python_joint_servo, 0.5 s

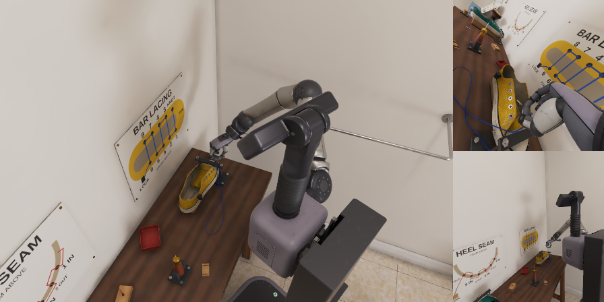R joints 141 37 3 105 34 -42 -113, 464 -147 147, -2 29 -96, 40 88 26, 0, tips 15 33 90, 16 44 92, 6 38 53, -8 36 47. Torso joints 745. Base. Camera -161 426 1098, 48 -49 -73, -71 -71 0
arm.servo_j([2.461, 0.651, 0.056, 1.830, 0.589, -0.725, -1.968])
arm.gripper.move(0.000)
arm.move_thumb(0.015, 0.033, 0.090)
arm.move_index(0.016, 0.044, 0.092)
arm.move_middle(0.006, 0.038, 0.053)
arm.move_ring(-0.008, 0.036, 0.047)
torso.move(0.745)
base.move(0.000, 0.000, 0.000)

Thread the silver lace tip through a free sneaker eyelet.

arm.servo_j([2.030, 0.443, 0.305, 1.218, 0.375, -1.367, -2.095])
arm.move_thumb(0.016, 0.046, 0.083)
arm.move_index(0.019, 0.030, 0.081)
arm.move_ring(-0.008, 0.037, 0.047)
